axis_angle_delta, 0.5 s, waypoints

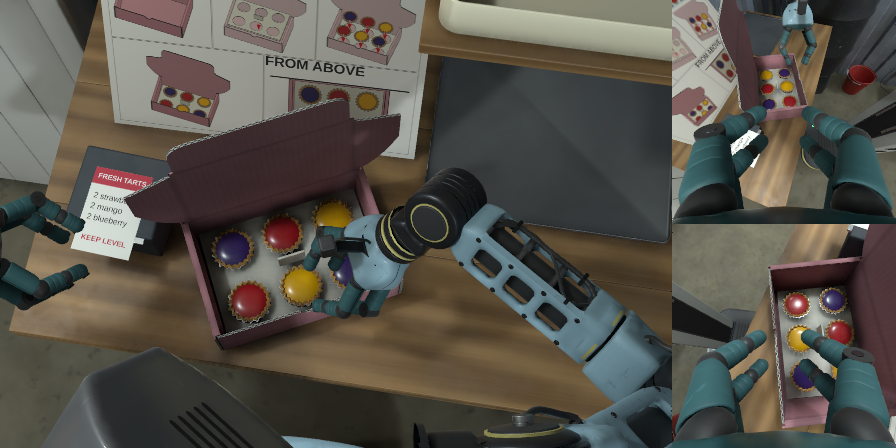R 357 -98 114, -9 58 -81, 99 14 -1, 35, tips 19 -26 131, 19 25 131, -19 25 131, -19 -26 131. L 374 179 253, 6 -77 -64, -100 -8 0, 36, tips 19 26 131, 19 -26 131, -19 -26 131, -19 26 131. Base. Camera 33 -100 1255, 33 -1 -94, -8 -100 -2

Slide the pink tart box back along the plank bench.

right position: -0.7 -1.6 -1.0; rotation: 0.27 -0.03 0.96 5.5; gripper: 3.6; thumb: 0.0 0.0 0.0; index: 0.0 0.1 0.0; middle: 0.0 0.1 0.0; ring: 0.0 0.0 0.0
left position: 0.0 0.0 0.0; rotation: 0.98 -0.19 0.01 0.1; gripper: 3.6; thumb: 0.0 0.0 0.0; middle: 0.0 0.0 0.0; ring: 0.0 0.0 0.0
